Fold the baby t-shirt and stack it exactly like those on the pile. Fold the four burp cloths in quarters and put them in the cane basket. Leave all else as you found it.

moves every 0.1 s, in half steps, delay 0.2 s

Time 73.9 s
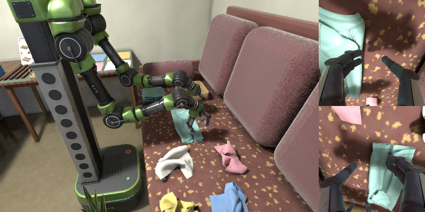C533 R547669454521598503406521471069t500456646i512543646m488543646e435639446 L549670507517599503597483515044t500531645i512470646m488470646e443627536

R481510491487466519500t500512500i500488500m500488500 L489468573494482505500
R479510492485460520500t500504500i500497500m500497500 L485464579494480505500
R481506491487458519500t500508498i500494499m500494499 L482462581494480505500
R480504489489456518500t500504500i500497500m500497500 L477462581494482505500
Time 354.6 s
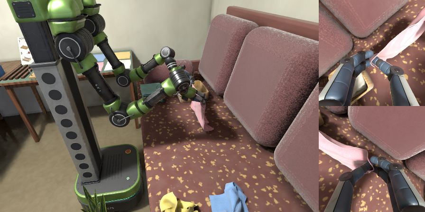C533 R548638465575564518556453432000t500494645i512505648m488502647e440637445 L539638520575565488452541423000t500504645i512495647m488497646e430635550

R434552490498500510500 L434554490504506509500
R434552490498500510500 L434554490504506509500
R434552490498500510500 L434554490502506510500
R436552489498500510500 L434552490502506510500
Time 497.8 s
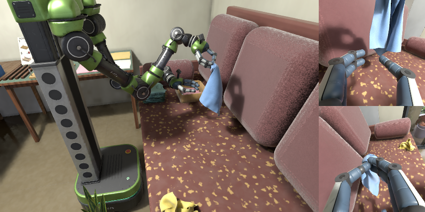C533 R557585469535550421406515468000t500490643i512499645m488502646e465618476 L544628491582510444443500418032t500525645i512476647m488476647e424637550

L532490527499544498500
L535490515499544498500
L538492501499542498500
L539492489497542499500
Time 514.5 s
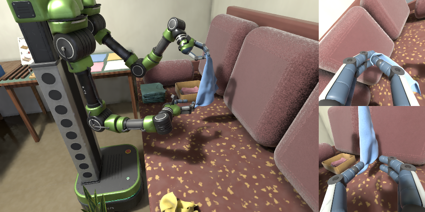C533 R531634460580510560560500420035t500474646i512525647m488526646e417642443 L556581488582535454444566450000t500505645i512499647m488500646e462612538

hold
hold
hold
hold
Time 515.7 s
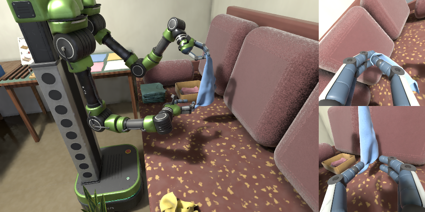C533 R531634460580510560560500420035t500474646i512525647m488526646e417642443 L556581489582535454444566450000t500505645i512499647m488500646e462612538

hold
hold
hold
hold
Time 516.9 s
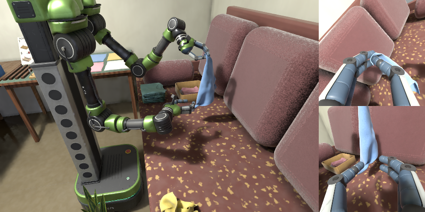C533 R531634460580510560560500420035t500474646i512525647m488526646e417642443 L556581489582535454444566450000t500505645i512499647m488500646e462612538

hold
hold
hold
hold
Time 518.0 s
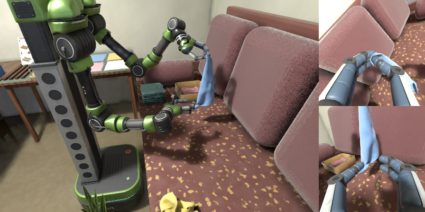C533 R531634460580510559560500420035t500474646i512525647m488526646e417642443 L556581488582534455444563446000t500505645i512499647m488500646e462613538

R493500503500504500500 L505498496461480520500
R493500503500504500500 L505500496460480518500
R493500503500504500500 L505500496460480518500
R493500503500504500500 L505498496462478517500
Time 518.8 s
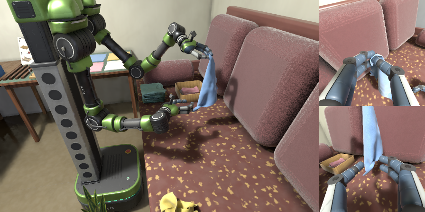C533 R529635461582510556556500417035t500474646i512525647m488526646e413642445 L558581486585535460451521415000t500505645i512499647m488500646e458617539

R493500503500504500500 L505498496459478516500
R493500503499504498500 L505500496461478516500
R493500503499504498500 L504498494461478516500
R493500503500504500500 L504498494460480514500
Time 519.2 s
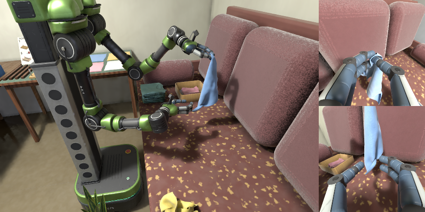C533 R529635461584510554554500416035t500474646i512525647m488526646e411642446 L560581486586535462461496408000t500505645i512499647m488500646e456619539

R495500502500504500500 L504498494458480515500
R495500502500504500500 L505498496458480515500
R493500503500504500500 L505498496459480516500
R493500503500504500500 L505498496459478516500
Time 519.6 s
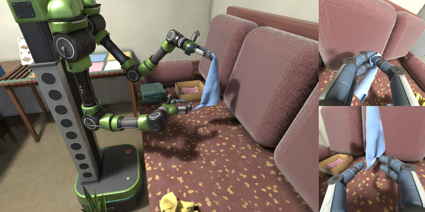C533 R528635461585510552552500415035t500474646i512525647m488526646e409642446 L561581484587534465473472408000t500505645i512499647m488500646e453621539

R493502503500506500500 L505498496460478514500
L506498495460478514500
R493502503500504500500 L506498495457478513500
R493500503500504500500 L506498495457478513500
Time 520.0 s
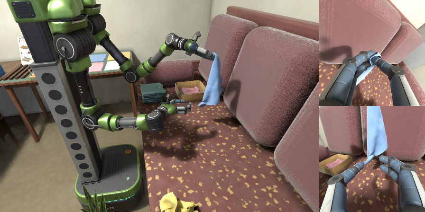C533 R527636462586510550550500413035t500474646i512525647m488526646e407642447 L562581483588535467487450414000t500505645i512499647m488501646e450623538

R493500503500504500500 L504500494457478513500
R493500503500504500500 L504498494457478513500
R493500503499504498500 L505498496457478513500
R493500503499504498500 L506498495457478513500
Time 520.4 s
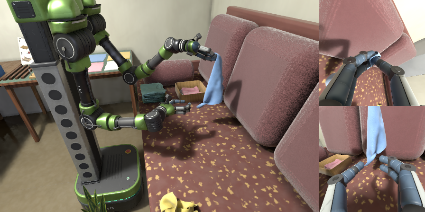C533 R526636462587511548548501412035t500474646i512525647m488526646e405641448 L564581482589534470502431428000t500505645i512499647m488501646e447624536

R495500502500504500500 L506498493457478513500
R495500502500504500500 L505498496459480512500
R495500502 L502496495471486509500
L499496498
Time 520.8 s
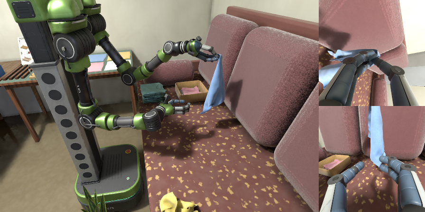C533 R526636462588510546546500411035t500474646i512525647m488526646e404641448 L565581482590535472514418444000t500505645i512498647m488501646e446625534

L498496501494496501500
hold
hold
hold
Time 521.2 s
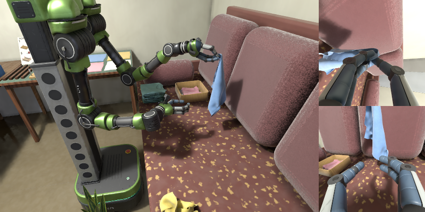C533 R525637462589510545545500411035t500474646i512525647m488526646e403641448 L565581481590534473519414453000t500505645i512498647m488501646e446625533

hold
hold
hold
hold
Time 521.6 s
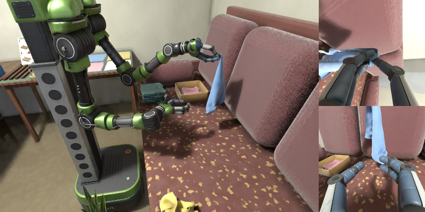C533 R525637462589510545545500411035t500474646i512525647m488526646e403641448 L565581481590534474519414453000t500505645i512498647m488501646e446625533

hold
hold
hold
hold
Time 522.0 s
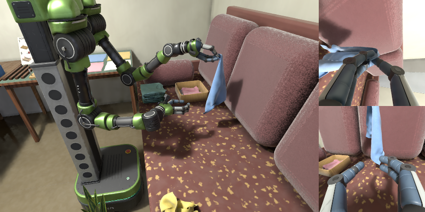C533 R525637462589510545545500411035t500474646i512525647m488526646e403641448 L565581481590534474519414453000t500505645i512498647m488501646e446625533

hold
hold
hold
hold
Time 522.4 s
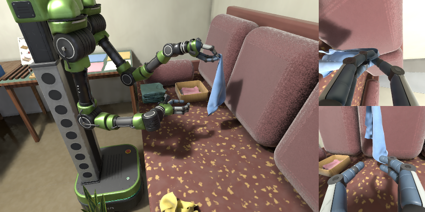C533 R525637462589510545545500411035t500474646i512525647m488526646e403641448 L565581481590534474519414453000t500505645i512498647m488501646e446625533

hold
hold
hold
hold
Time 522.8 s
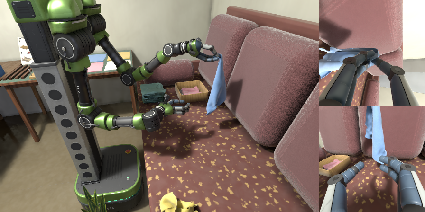C533 R525637462589510545545500411035t500474646i512525647m488526646e403641448 L565581481590534474519414453000t500505645i512498647m488501646e446625533

hold
hold
hold
hold
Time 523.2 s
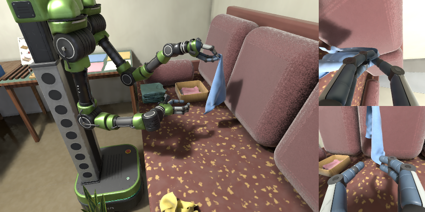C533 R525637462589510545545500411035t500474646i512525647m488526646e403641448 L565581481590534474519414453000t500505645i512498647m488501646e446625533

hold
hold
hold
hold
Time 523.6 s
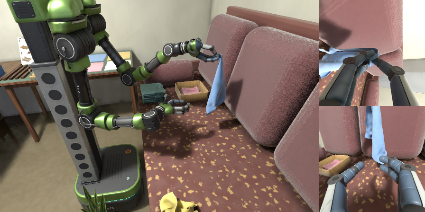C533 R525637462589510545545500411035t500474646i512525647m488526646e403641448 L565581481590534474519414453000t500505645i512498647m488501646e446625533

hold
hold
hold
hold
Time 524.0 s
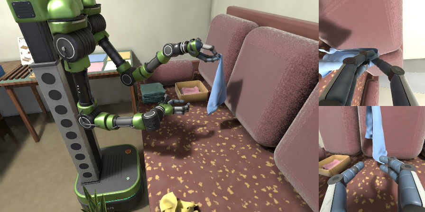C533 R525637462589510545545500411035t500474646i512525647m488526646e403641448 L565581481590534474519414453000t500505645i512498647m488501646e446625533

hold
hold
hold
hold
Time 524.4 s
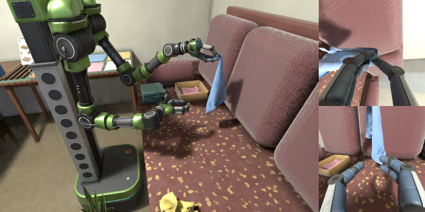C533 R525637462589510545545500411035t500474646i512525647m488526646e403641448 L565581481590534474519414453000t500505645i512498647m488501646e446625533

hold
hold
hold
hold
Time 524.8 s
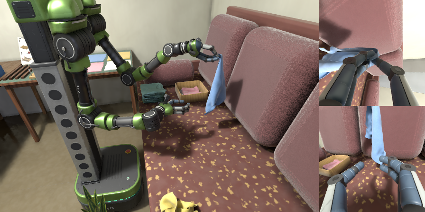C533 R525637462589510545545500411035t500474646i512525647m488526646e403641448 L565581481590534474519414453000t500505645i512498647m488501646e446625533

hold
hold
hold
hold
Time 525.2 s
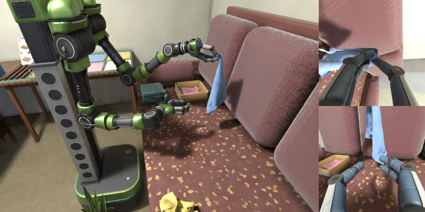C533 R525637462589510545545500411035t500474646i512525647m488526646e403641448 L565581481590534474519414453000t500505645i512498647m488501646e446625533

R505494520500514500500t500502500i500498500m500498500 L498498495
R514490540499526498500t500503499i500498499m500499500 L499498487499500503500
R518486555499534498500t500507498i500494499m500495499 L498498481
R519484562501538497500t500502500i500499500m500499500 L499498478500500504500
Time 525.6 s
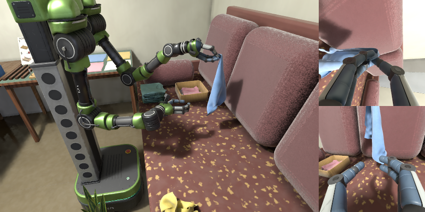C533 R527636464591510540540500408032t500475645i512524647m488525646e400641448 L566581480590534474519414453000t500505645i512498647m488501646e446624533

R519482562501540497500t500504499i500497499m500497499 L499498478
R519484562501540497500t500497501i500502501m500500501 L499498478502500504500
R519484562500540496500 L499498478502500504500
R519484562500540496500t500497501m500501501 L499498478502500504500
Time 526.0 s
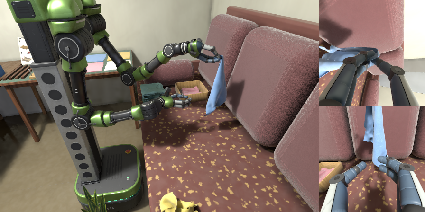C533 R531634473598510520520500402026t500479645i512521646m488522646e394640445 L566581477589536474521414453000t500505645i512498647m488501646e447623531

R519482562500540496500i500501500 L499498478
R521480561500538496500 L500496480500500504500
R526480552500536496500 L499496483
R532482541500534496500 L498496486
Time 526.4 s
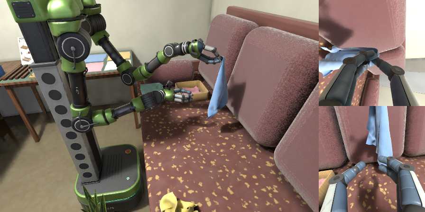C533 R535632482600509497497499400030t500476646i512523647m488523647e397640441 L566581473589538474523415452000t500505645i512498647m488501646e448622528

R538486531500532496500 L497500488501500502500
R540488526499532494500 L497498488501500502500
R544488524499532494500 L497498488502500504500
R546488525498536495500 L497498488
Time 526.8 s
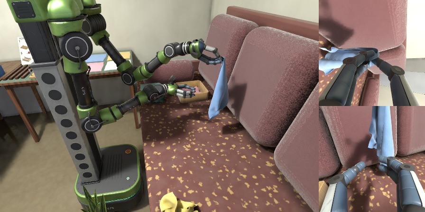C533 R540630487598507480481499402030t500476646i512523647m488523647e405641442 L566581471588540474524416452000t500505645i512498647m488501646e448621527

R553488524498540495500 L497498488
R555486525499544494500 L497496488499500503500
R558486526499546494500 L499496487500500504500
R559486528499546494500 L498496486
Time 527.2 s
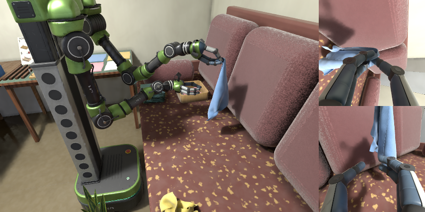C533 R550629491591504458458498409030t500476646i512523647m488523647e420641451 L566581468587541474525416452000t500505645i512498647m488501646e449620526

R559486528499544494500 L497498484502500504500
R547486522500536496500
L497498493
hold
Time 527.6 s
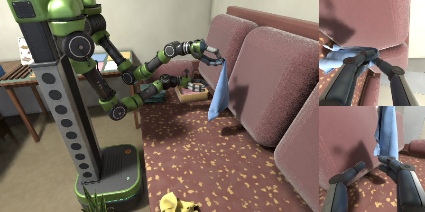C533 R559627494578500438438500422030t500476646i512523647m488523647e436637464 L566581466586544475527417451000t500505645i512498647m488501646e450619524

hold
hold
hold
R531496477500516500500
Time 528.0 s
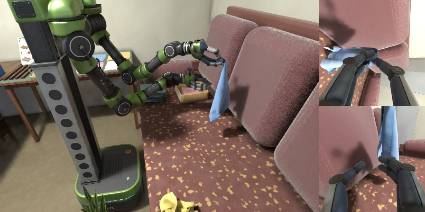C533 R560627495575500434434500425030t500476646i512523647m488523647e438635466 L566581466586544475527417451000t500505645i512498647m488501646e450618524

R556494455499528498500
R559494440499528498500
R540496442
R522498446
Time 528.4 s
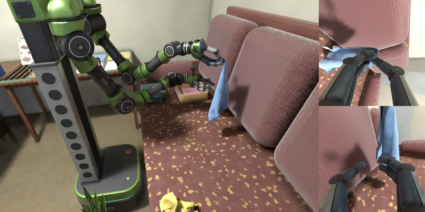C533 R566626491569500428428500431030t500476646i512523647m488523647e442634468 L566581466586544475527417451000t500505645i512498647m488501646e450618524

R514496450500502500500
R513496450
R512498453
R508500465
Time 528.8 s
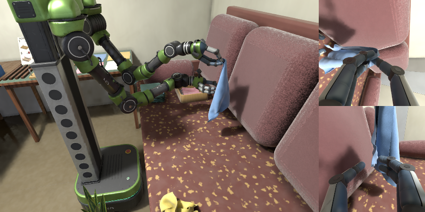C533 R570626481565500424424500435030t500476646i512523647m488523647e447632467 L566581466586544475527417451000t500505645i512498647m488501646e450618524

hold
R499498494
hold
hold
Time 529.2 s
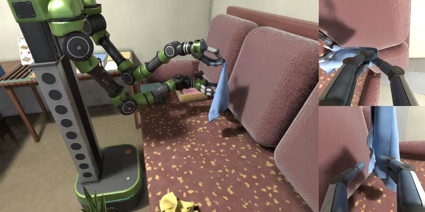C533 R572626476565500424424500435030t500476646i512523647m488523647e446633465 L566581466586544475527417451000t500505645i512498647m488501646e450618524

hold
hold
hold
hold
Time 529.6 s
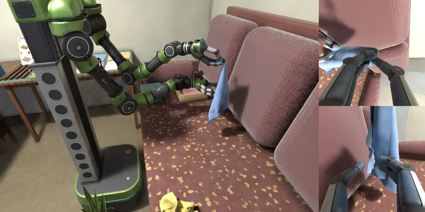C533 R572626476565500424424500435030t500476646i512523647m488523647e446633465 L566581466586544475527417451000t500505645i512498647m488501646e450618524

hold
hold
hold
hold
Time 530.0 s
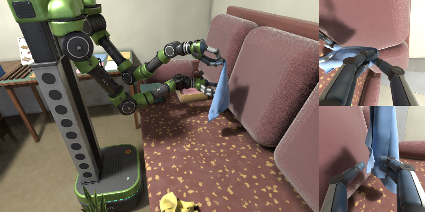C533 R572626476565500424424500435030t500476646i512523647m488523647e446633465 L566581466586544475527417451000t500505645i512498647m488501646e450618524

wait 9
Rt500503500i500496500m500496500
Rt500505500i500495500m500495500
Rt500505500i500495500m500495500
Rt500505500i500495500m500495500
Rt500505500i500495500m500495500
Rt500505500i500495500m500495500
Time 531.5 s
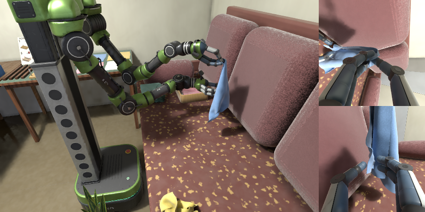C533 R572626476565500424424500435020t500481646i512518647m488518647e446633465 L566581466586544475527417451000t500505645i512498647m488501646e450618524

Rt500505500i500495500m500494500
Rt500505500i500495500m500494500
Rt500505500i500495500m500494500
Rt500505500i500494500m500494500
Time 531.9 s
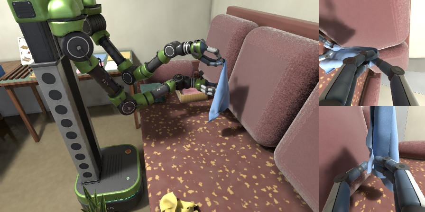C533 R572626476565500424424500435008t500487646i512513647m488512647e446633465 L566581466586544475527417451000t500505645i512498647m488501646e450618524

Rt500505500i500494500m500494500
Rt500505500i500494500m500494500
Rt500506499i500493499m500493499
Rt500503499i500497499m500496499
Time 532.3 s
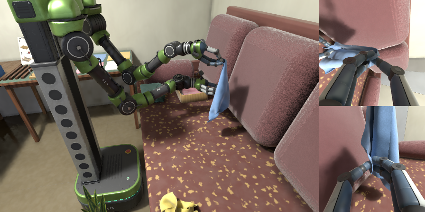C533 R572626476565500424424500435000t500491646i512508648m488507648e446633465 L566581466586544475527417451000t500505645i512498647m488501646e450618524

Rt500513494i500490495m500488495
Rt500522488i500483491m500481490
Rt500529482i500477487m500475486
Ri500478488
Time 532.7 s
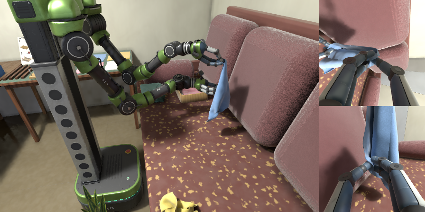C533 R572626476565500424424500435000t500492647i512505647m488505648e446633465 L566581466586544475527417451000t500505645i512498647m488501646e450618524

hold
Rm500477487
hold
hold
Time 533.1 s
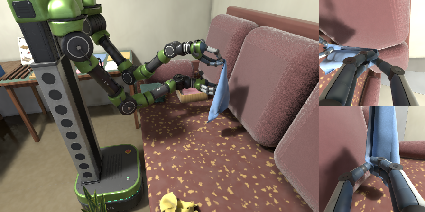C533 R572626476565500424424500435000t500493646i512503646m488505648e446633465 L566581466586544475527417451000t500505645i512498647m488501646e450618524

hold
hold
hold
hold
hold
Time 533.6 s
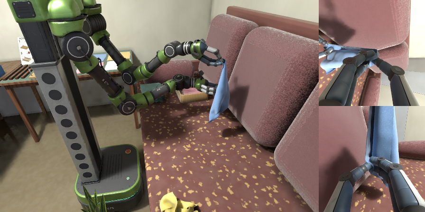C533 R572626476565500424424500435000t500493646i512503646m488505647e446633465 L566581466586544475527417451000t500505645i512498647m488501646e450618524

hold
L496498502
R495496498501490502500 L496500511510504498500
R491496495502480504500 L494500520522510495500
R488494492502472504500 L495500528531516490500
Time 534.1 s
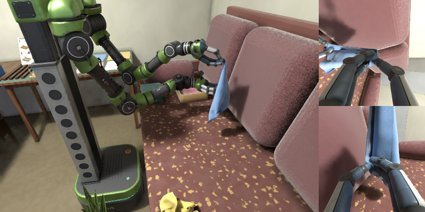C533 R572626476566500425425500434000t500493646i512503646m488504647e446633465 L566581466586544475527418450000t500505645i512498647m488501646e450619524

R487492491502468504500 L494500531536518488500
R487490491503466503500 L494500531536520488500
R487490491503466503500 L493502532536520488500
R487492491503466503500 L493500532536520488500
